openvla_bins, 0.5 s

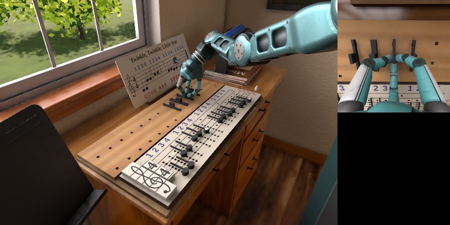R 77 -83 1023, -15 76 63, 91 -15 39, 9, tips 0 -12 153, 12 7 153, -11 6 152. Base. Camera 528, -3 -85 -53

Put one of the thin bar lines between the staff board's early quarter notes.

127 115 117 128 128 128 0 128 135 124 121 124 124 134 124 124 128 128 128
